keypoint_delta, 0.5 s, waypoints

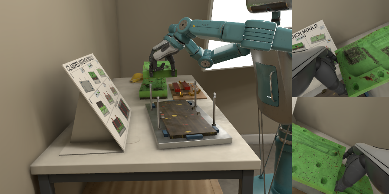R 66 170 1492, -1 94 -33, -99 2 10, 51, tips 1 3 123, 11 96 124, 6 44 72. L 62 171 1118, 0 95 32, 100 -2 7, 53, tips 3 -2 123, 11 -95 125, 6 -44 73. Base. Camera 1136, -1 24 97, 100 5 0

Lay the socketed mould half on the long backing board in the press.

R512466382497500502506498494t515498502i504496502m500500500 L526465404492499504502498503t513501501i504502501m500500500
